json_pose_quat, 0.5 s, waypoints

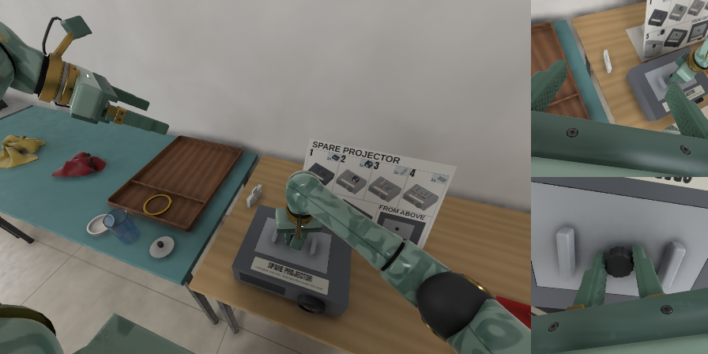R 446 56 118, 0 0 -100, -38 93 0, 29. L 418 376 458, 63 -41 -65, -54 -84 1, 110. Base. Camera 126 28 670, 67 24 -70, 34 -94 0
{"right": {"position": [0.446, 0.056, 0.118], "rotation": [0.002, -0.192, 0.981, 0.000], "gripper": 0.029}, "left": {"position": [0.418, 0.376, 0.458], "rotation": [0.120, 0.873, -0.255, 0.398], "gripper": 0.110}, "base": [0.000, 0.000, 0.000]}

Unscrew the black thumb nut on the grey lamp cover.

{"right": {"rotation": [0.001, -0.671, 0.742, -0.002], "gripper": 0.000}, "left": {"position": [0.417, 0.376, 0.458], "rotation": [0.120, 0.873, -0.255, 0.399]}, "base": [0.000, 0.000, -0.001]}
